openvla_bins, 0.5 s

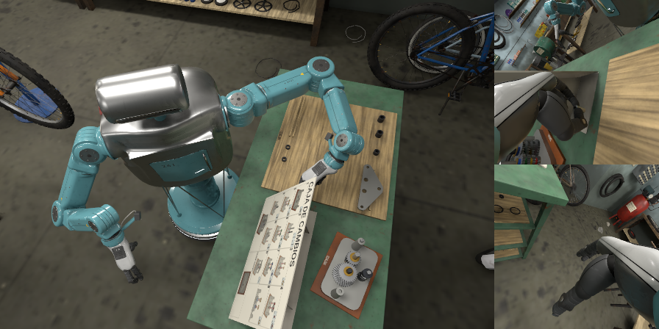R -377 329 1000, 3 41 91, 27 88 -40, 96, tips 15 -12 123, 21 106 124, 4 106 125. L 219 85 1019, 6 61 79, 89 -40 24, 0, tips 18 -35 106, 19 -55 108, 7 -44 63. Base. Camera 1026, -6 -49 -87

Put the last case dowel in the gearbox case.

128 128 128 128 128 128 255 128 128 128 128 128 128 128 128 128 152 198 70 124 98 79 0 128 128 128 128 128 128 128 128 128 128 128 128
